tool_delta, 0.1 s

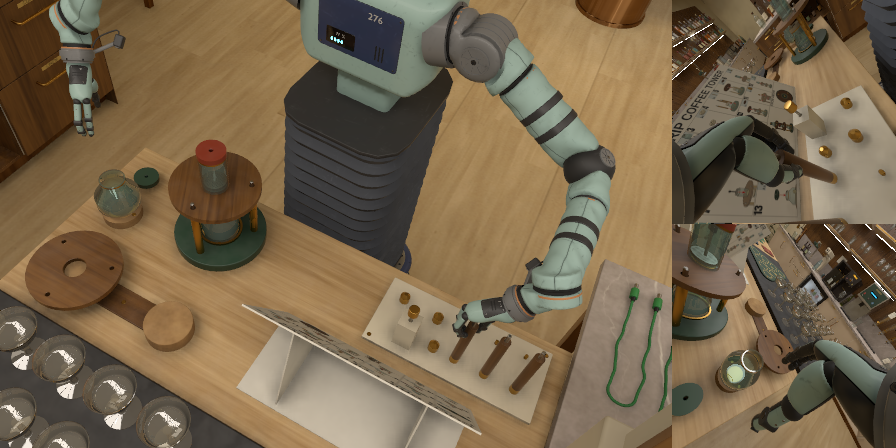R -447 883 937, 0 100 0, 3 0 -100, 75, tips 13 -4 104, 18 83 106, 3 83 105. L 332 972 518, 0 100 0, 100 0 3, 14, tips 14 -25 105, 18 -51 105, 3 -50 105. Base. Camera 1115, 6 79 61, 100 -8 0

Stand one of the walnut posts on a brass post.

R500500500500500500501t500500500m500500500 L500500499500500500487t499487497i500506498m501503499 B500500500
